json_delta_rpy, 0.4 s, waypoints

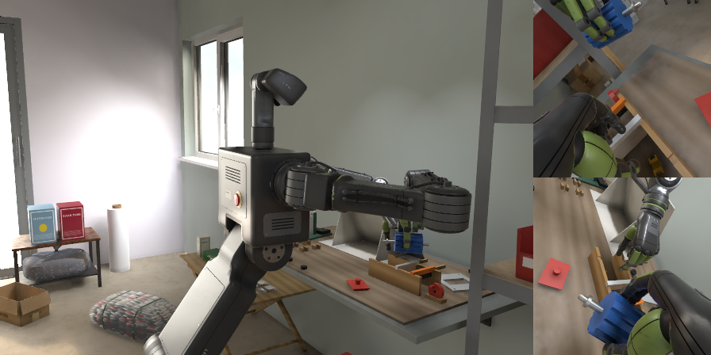R 416 -147 200, 1 1 -100, 57 82 2, 53, tips 14 14 124, 23 82 125, 6 82 125, -10 43 56, -22 42 51. L 516 22 120, -2 -8 -100, 10 99 -8, 23, tips 15 -20 125, 15 -73 125, 6 -44 74, -10 -40 66, -21 -39 60. Base. Camera -481 -1157 571, 40 90 -14, 91 -41 0

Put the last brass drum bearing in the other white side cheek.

{"right": {"position": {"x": 0.1, "y": 0.0, "z": 0.7}, "grip": 0.39, "thumb": {"thumb_x": 3.1, "thumb_y": 42.1, "thumb_z": -14.0}, "index": {"index_x": -1.7, "index_y": -22.4, "index_z": -4.0}, "middle": {"middle_x": -0.6, "middle_y": -23.4, "middle_z": -6.4}, "ring": {"ring_x": -0.2, "ring_y": 0.3, "ring_z": -0.1}, "little": {"little_x": 0.4, "little_y": 0.0, "little_z": 0.0}}, "left": {"position": {"x": 5.8, "y": 10.3, "z": -92.6}, "rotation": {"roll": 0.0, "pitch": -0.5, "yaw": 0.5}, "thumb": {"thumb_x": 0.1, "thumb_y": 0.1, "thumb_z": 0.0}, "index": {"index_x": -0.5, "index_y": -0.2, "index_z": 0.2}, "middle": {"middle_x": -0.1, "middle_y": -0.2, "middle_z": -0.8}, "ring": {"ring_x": 0.0, "ring_y": 0.0, "ring_z": 0.1}, "little": {"little_x": 0.7, "little_y": -0.2, "little_z": -0.5}}, "base": {"forward": 0.0, "left": 0.1, "turn_left": 0.0}}
